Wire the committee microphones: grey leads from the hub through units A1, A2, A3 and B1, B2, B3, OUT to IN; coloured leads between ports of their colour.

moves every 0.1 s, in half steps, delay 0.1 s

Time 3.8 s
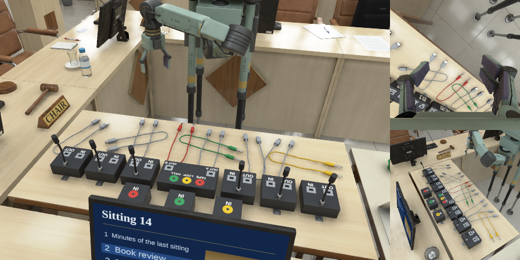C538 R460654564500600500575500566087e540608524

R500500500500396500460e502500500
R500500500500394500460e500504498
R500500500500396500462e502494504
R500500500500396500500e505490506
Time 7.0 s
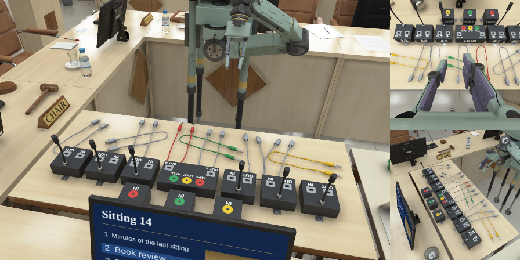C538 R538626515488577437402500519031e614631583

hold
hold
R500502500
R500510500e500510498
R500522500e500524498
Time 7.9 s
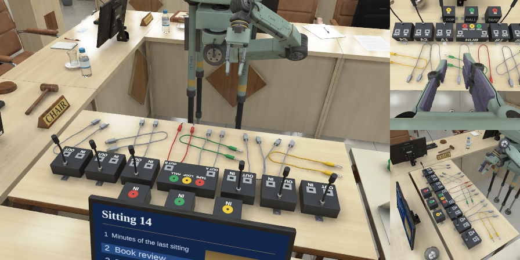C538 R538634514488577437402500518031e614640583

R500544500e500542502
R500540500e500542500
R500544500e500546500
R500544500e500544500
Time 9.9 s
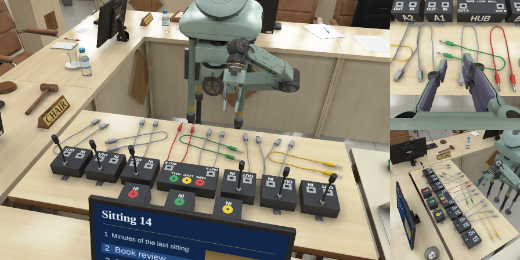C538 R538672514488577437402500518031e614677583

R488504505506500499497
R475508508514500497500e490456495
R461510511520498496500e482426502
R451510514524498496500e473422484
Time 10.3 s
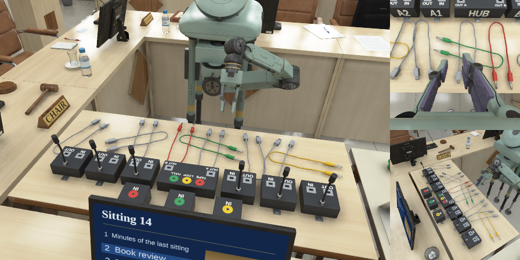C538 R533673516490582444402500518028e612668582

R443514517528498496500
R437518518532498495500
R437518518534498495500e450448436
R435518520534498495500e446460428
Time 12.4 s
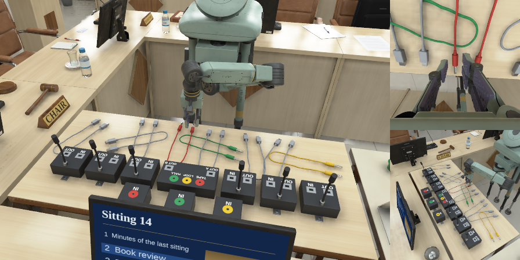C538 R501700521502599514401500512028e583654544

R500534500502500500472
R500518500
R502512500
hold
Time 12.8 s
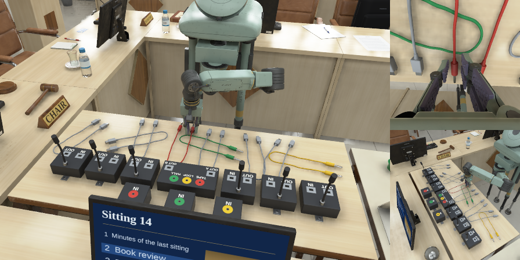C538 R500704521501599514401499513019e583656544

hold
R506494499496500498500
R506474499488502499500
R502448496478504500500
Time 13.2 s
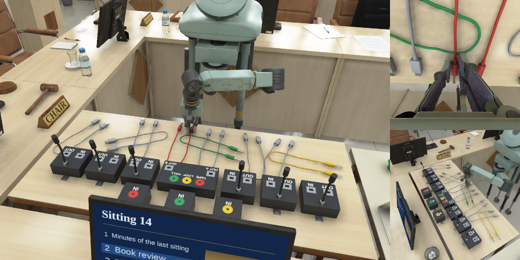C538 R501702521501599510401499513014e584655545

R497430490470504503500
R492436479466504505500e506484518
R489448465462502505500e502510496
R486464451462498505500e499512490
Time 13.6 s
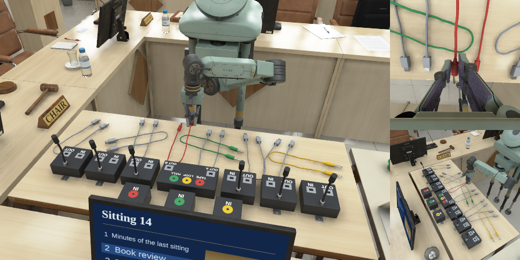C538 R499688516498599485401500516013e585651548

R483472441462496505500
R483476439462496505500e496498498
R481478437460496505500e494518482
R482480437460496505500e494518482
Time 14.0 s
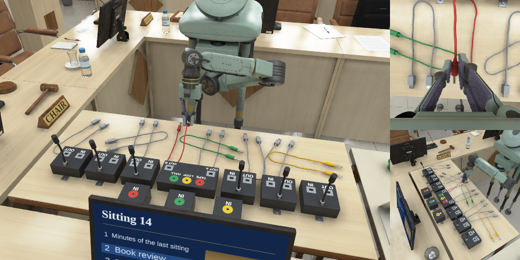C538 R496683505495592462401500513013e584652546

R481480437460494505500e495506488
R482482437462494505500e492518481
R482484437462496503500e490524477
R481486437462496503500
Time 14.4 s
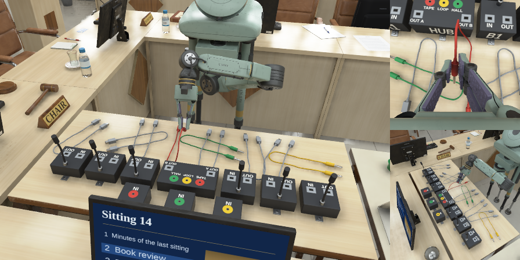C538 R492679491494578438400500509013e582656542

R481484439460496503500
R482484437460496503500e488522479
R482488435460496503500e483534469
R480490435462496501500e482522475
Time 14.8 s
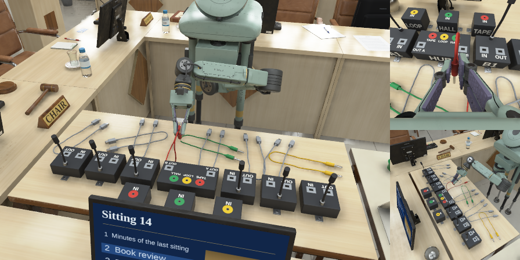C538 R488675478495557418400500506013e579659538

R478488436460496501500
R474490428462502501500
R467492417464508503500
R456494409468518503500
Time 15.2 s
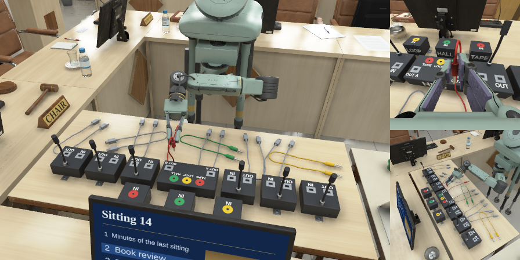C538 R483673463495533406400500505013e574663534

R448496408476528502500e492538481
R446500414486536501500e499538486
R447502422492540503500e501534490
R448506428496540502500
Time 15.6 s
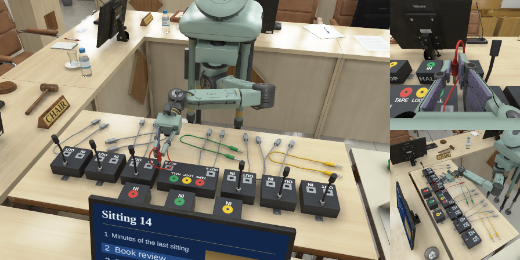C538 R472672444475518405403500525013e573670530

R450508432500538500500
R452512436500534500500
R457516440500532500500e473504484
R463522449500524500500e473500486
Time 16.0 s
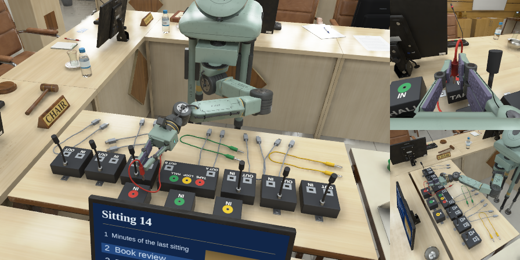C538 R461674430451518414413500550013e568673526

R477520464500514500500e477502488
R488514481e487504493
R495504494e496500498
hold
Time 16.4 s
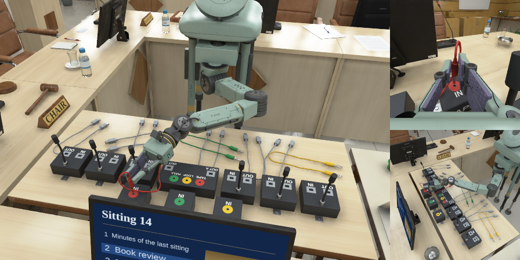C538 R456677423444517419418500557013e565673525

hold
R502502500500500502500
R504504500502500504500
R504508500503500506500
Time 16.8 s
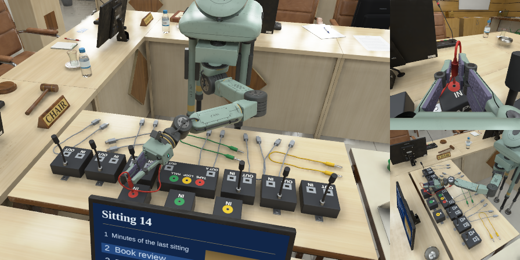C538 R457678423444517419418499557013e565674525

R502510500
R502512500
R500512500500500502500
R500510500
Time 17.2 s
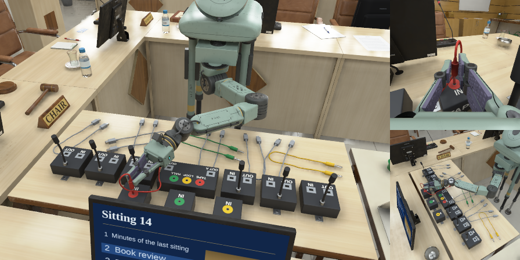C538 R457680423443517419418497557013e566678524

R500512500
R500512500
R500512500
R500512500
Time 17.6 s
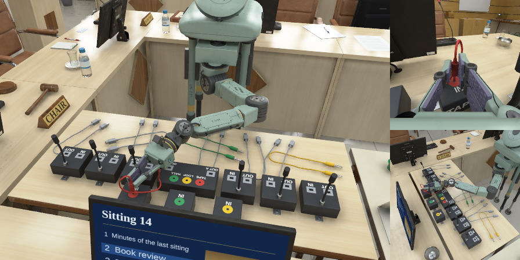C538 R457682423443516419418497557013e566680524

R500516498
R500520498
R500522498
R500522498
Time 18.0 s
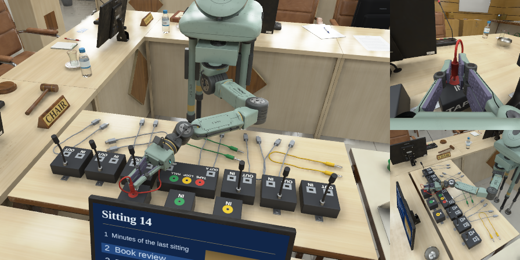C538 R457683423443516419418496557013e566683524

R500522498
R498526496504500498500
R497530494506500495500e498492500
R497534494e494484499
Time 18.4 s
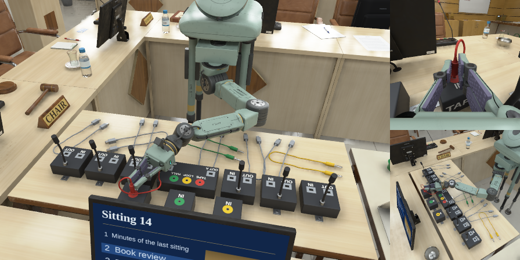C538 R457684424443514419418496557012e567684524

R497536494507500493500e494486499
R493540491e492494497
R489542489507500493500
R498506496500500500500
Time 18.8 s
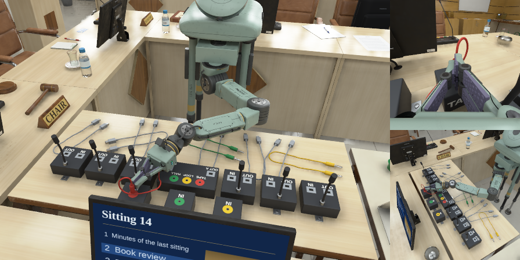C538 R459687425443517420418497557000e568683525

hold
hold
hold
hold
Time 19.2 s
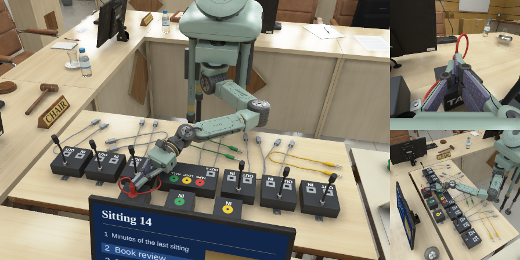C538 R459687425443516419418496557000e568684525

R496500496500500498531
R498500498
R500500500
R498500502
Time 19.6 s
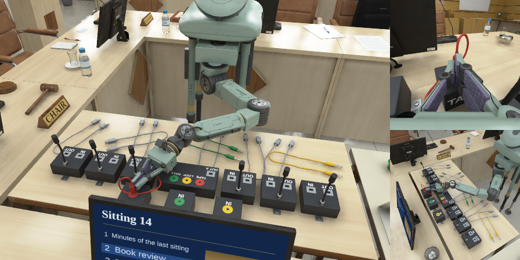C538 R459687425443516419418497557010e569684525

R494500501
R487498493
R487496485
R484494483
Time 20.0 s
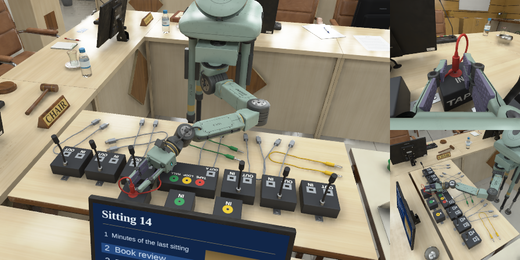C538 R458686424443516420418497557031e566683524

R487494485
R491496489
hold
hold
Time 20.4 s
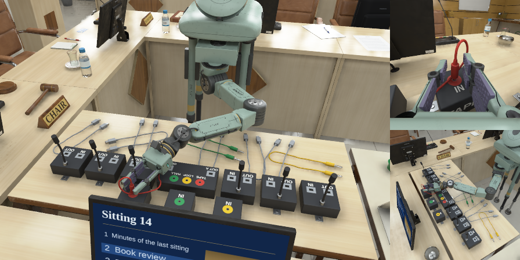C538 R455685421443516420418497557031e564683523

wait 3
R502502500
hold
R502500500
hold
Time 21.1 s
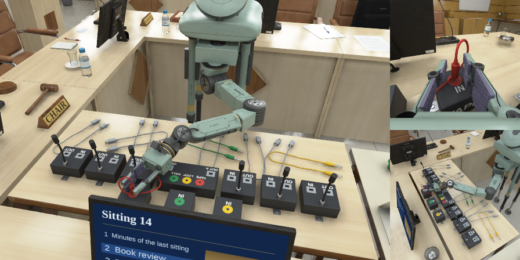C538 R456686421443516419418497557031e564683523

hold
R495500494500500498490
R491500489497500494500
R489500487e484484495
R491500487498500498500
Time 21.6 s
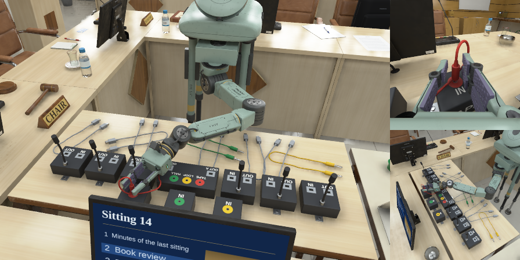C538 R454686419443517419418500558021e562681522

R491498487
R491500489
R493500491
R495500492
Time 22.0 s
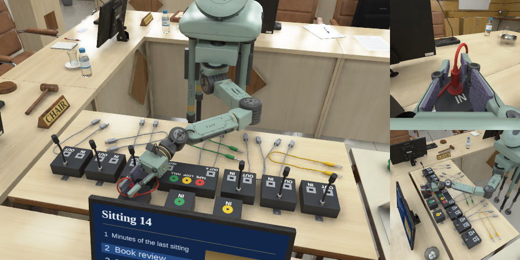C538 R452685417443516419418500557021e559680521

hold
hold
hold
R498500500500500500479
hold
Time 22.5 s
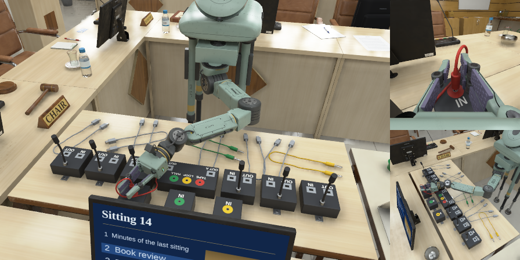C538 R452685416443516419418500557021e558680521

hold
hold
hold
hold
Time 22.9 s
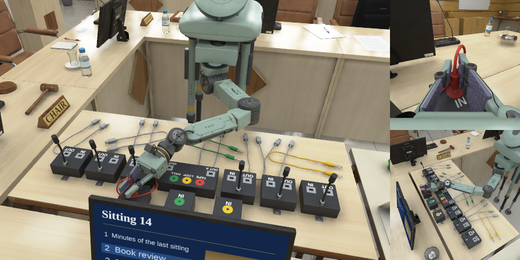C538 R452685416443516419418500558012e558680521

hold
hold
hold
hold
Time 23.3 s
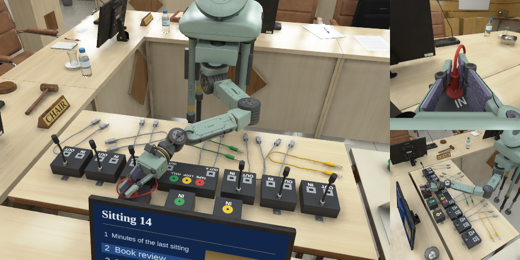C538 R452685416443516419418500558012e558680521

R502504500
R502508500
R502512500
R502518500
R502524498502500498500
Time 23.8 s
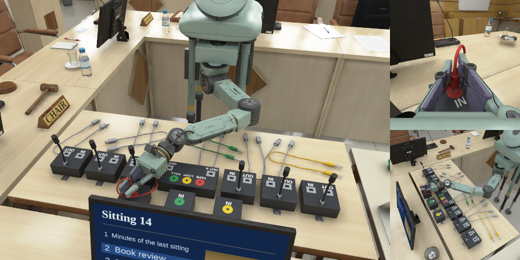C538 R452685416443515419418500558012e558682521

R502528498504500498500
R502534498
R502538498506500495500
R500536496
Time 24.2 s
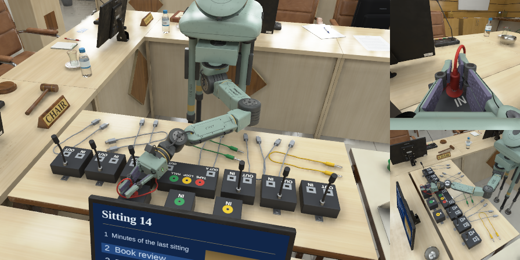C538 R452687416443517420419500558012e558681521

R500534496504498496500
R502538496504498496500
R500540496504500496500
R500542496506500495500
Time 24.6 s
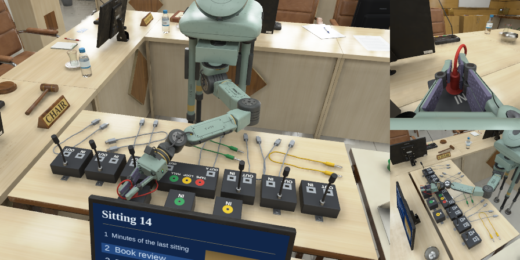C538 R452688416443518420418500558012e558681521

R500548496
R500506496500500500500
hold
hold
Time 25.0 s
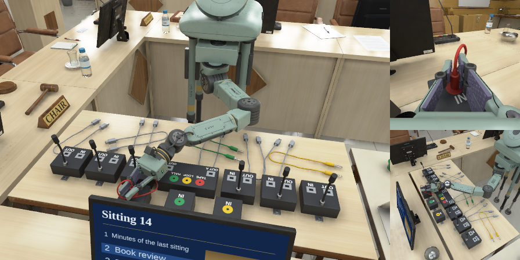C538 R452688416443519420418500558012e558681521

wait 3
R498508496
R498510496
hold
hold
R498504496
R498498496500500500517
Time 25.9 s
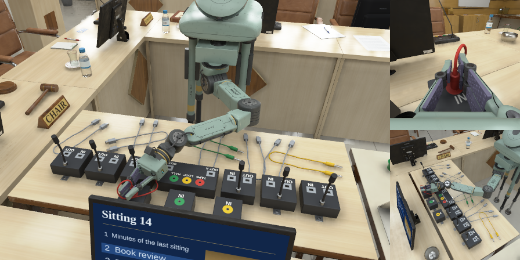C538 R452688416443519420418500558012e558681521

hold
hold
hold
R502500502
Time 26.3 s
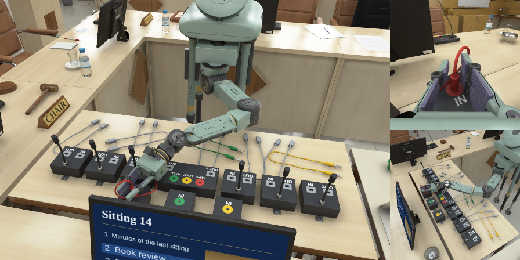C538 R451688416443519420418500558029e558681520

R511496515502500498500e517484509
R523488532e534474517
R534480549504500496500
R543476560508500495500
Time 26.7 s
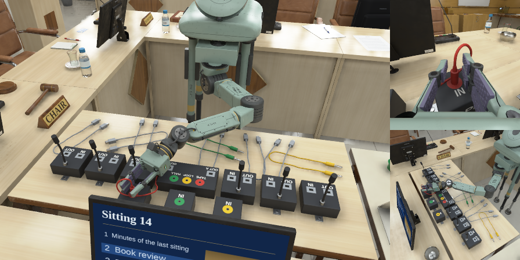C538 R456685422444521420418500558029e564677524

R548466568511500493500
R555462576517500488500e555414557
R557460577521500484500e551432556
R557462577523500484500e548472544
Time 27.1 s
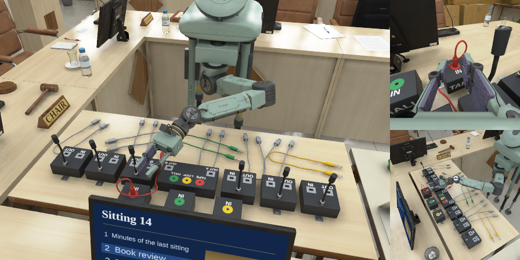C538 R468677438446533423418500557029e576663535

R561468577525498484500e546488540
R569474576525494484503e541496537
R575482574527492482500e538486539
R580490571528490481500e534474545
